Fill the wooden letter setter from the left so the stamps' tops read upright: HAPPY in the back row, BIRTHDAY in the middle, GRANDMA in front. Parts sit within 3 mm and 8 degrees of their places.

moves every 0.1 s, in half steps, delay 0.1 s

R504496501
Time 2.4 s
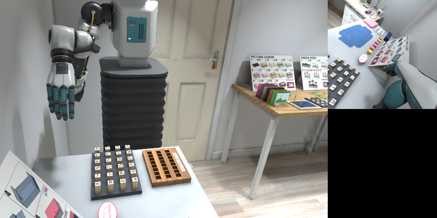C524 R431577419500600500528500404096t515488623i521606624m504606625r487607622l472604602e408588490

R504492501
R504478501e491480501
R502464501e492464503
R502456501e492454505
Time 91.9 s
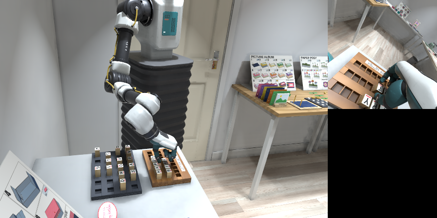C524 R510633435504600501597496525016t515525625i516569626m506543573r490541564l479539559e455581498

R486462493500524500500t500508498i500492498m500500499r500499499l501500499
R474468483500544500500t500503499i500497499m500501500r500500501l501500500
R463476477500560500500t500505499i500495499m500500499r500500499l500500499
R455486470500572500500t500507498i501493498m500500497r500500497l500500497
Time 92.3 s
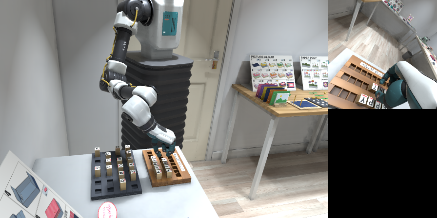C524 R507626433504600500600496509007t515531623i516563624m506543573r490540565l479540559e448581499

R451492469500578500500i501492498r500500497
R451496467498580500500t500494502i499505502m500500502r500500502l500500502
R451498467498582500500m500500502r500500502l500499503
R452498465498582500500i499507502m500500502r500500502
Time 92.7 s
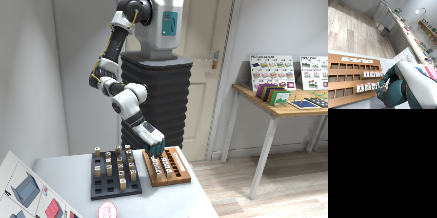C524 R497624426503600498590496457000t515535622i516558624m506543571r490540563l479539557e437580506

R452498465498582500500m500500501r500500501
R455502468498578500500
R458508472500572500500
R467516478500556502500
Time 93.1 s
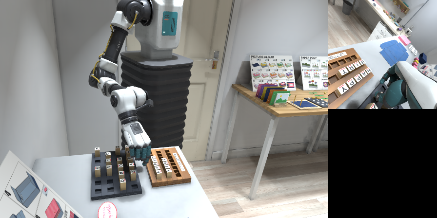C524 R487624419503600496553495415011t515528625i515565626m507543574r490540566l478539559e436582511

R478520484498538502500
R488518492498522502500
hold
hold
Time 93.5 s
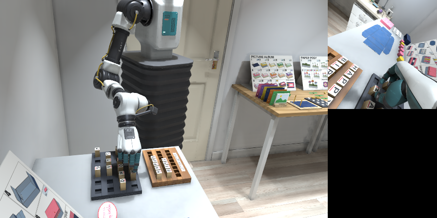C524 R482628415501600495526495403011t515528625i515565626m507543574r490540566l478539559e440584513

hold
R502512502
R501524504
R501528504
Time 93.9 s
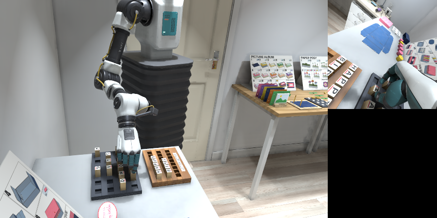C524 R482629415501600495525495403011t515528625i515565626m507543574r490540566l478539559e441584513

R500522502t500506500i501495500
R502514502
R502508502t499506500i500494500
Rt500502499i500497499
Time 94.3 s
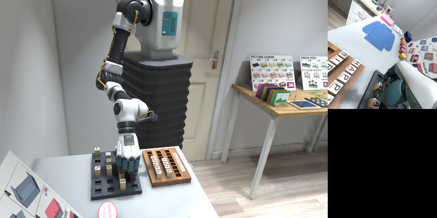C524 R482634415501600495525495403006t515532625i516562626m507543574r490540566l478539559e443585514

Rt501506498i501493498m500500499r500500499l501501499
Rt502511496i502490496m500500497r500500497l501501497
Rt501512496i501489496
Rm500500497r500500497l500500497
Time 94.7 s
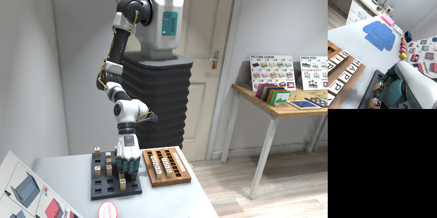C524 R482635415501600495525495403004t515533624i516560625m507543573r490540564l479539558e443585514

R500492500m500500497r500500497
R500482502i502489497m500500497r500500497l500500498
R502464502m500500497r500500497l501501498
R502444502
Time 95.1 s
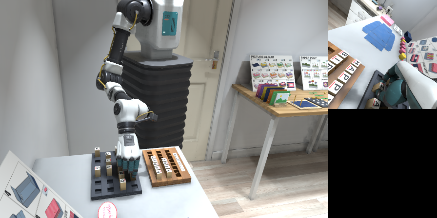C524 R482634415501600495525495403003t515534624i516560625m507543569r490540561l479540555e442585514

R505436505502492500500m500500497r500501497l500501498
R513442514502478500500
R526458525500460500500m500500497l500501498
R536478536500442500500m500501498r499501499
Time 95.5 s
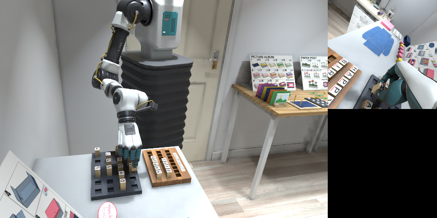C524 R483623416501600496531496405002t515534624i516559625m507544565r491541557l479541552e438583512

R543492542500428500500
R548498547500418500500
R550498547500416500500t502510498m500501499r500502499
R552496547502414500500
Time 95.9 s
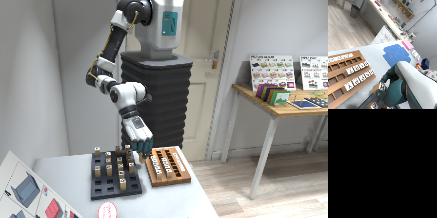C524 R490621424502600496571496429003t515534624i516559625m507544563r490542556l479542551e432580511

R551496549502416500500
R551496549502416498500
R550498545502420498500
R542498538502430500500
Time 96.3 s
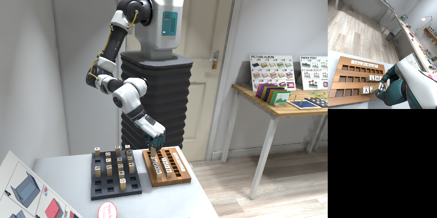C524 R500620434504600498598496481003t516534624i516559625m507545563r490543556l479542551e435579505

R535500532502446500500
R523504522502462500500
R513516512500478500500
R507528503
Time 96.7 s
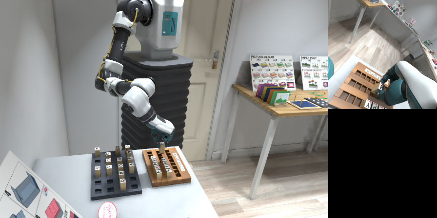C524 R507621440504600501598496521003t516534624i516559625m507545563r490543556l479542551e445581502

R504532499
R504526497
R502514498
hold
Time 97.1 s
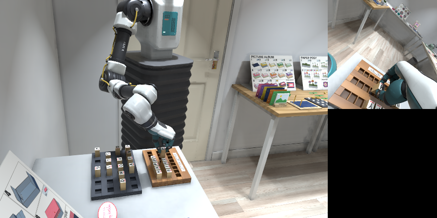C524 R508627440504600501597496525003t516534624i516559625m507545563r490543556l479542551e449582502

R500500502
R500498502
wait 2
R502500502
R504506501
